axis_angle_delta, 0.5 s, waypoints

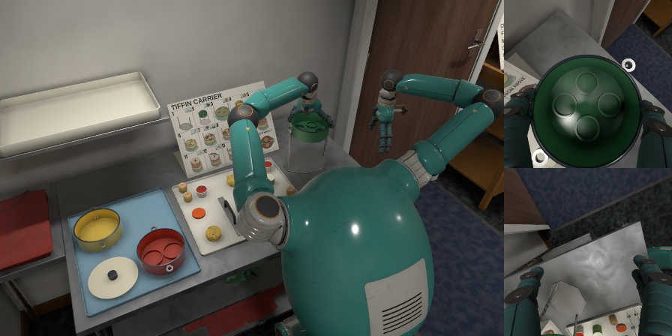R 368 -396 980, -1 1 -100, -94 34 1, 126, tips 0 -75 146, 12 74 147, -12 74 147. L 542 -205 1002, 26 -30 -92, -73 -68 2, 126, tips 0 82 142, 12 -80 143, -12 -82 142. Base. Camera -516 522 1844, 69 -31 -65, -42 -91 -1

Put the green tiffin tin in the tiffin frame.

right position: 0.0 0.0 0.0; thumb: 0.0 0.0 0.0; index: 0.0 0.0 0.0; middle: 0.0 0.0 0.0
left position: -0.1 0.0 -0.3; rotation: 0.15 0.80 -0.58 0.2; thumb: 0.0 -2.9 0.9; index: 0.0 1.8 0.6; middle: 0.0 2.3 0.9
base: 0.0 0.0 0.0
